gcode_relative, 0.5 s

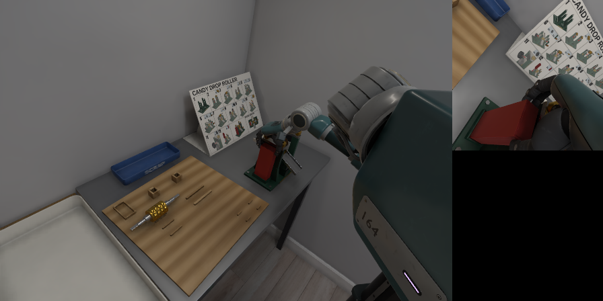R 29 -561 167, -15 -13 -98, 64 -77 0, 53, tips 15 12 125, 24 79 125, 6 80 125, -10 40 63, -21 39 57. Base. Camera 351 146 703, -18 -78 -60, -98 14 11

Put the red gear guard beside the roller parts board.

G91 G1 X25.0 Y20.8 Z20.1 A0.0 B0.0 C0.0 S38.3
M100 (thumb) 0.0 1.0 -0.5
M100 (index) -0.1 -1.2 -0.6
M100 (middle) 0.0 -1.2 -0.1
M100 (ring) 0.1 0.4 -4.2
M100 (little) -0.2 0.5 -3.1
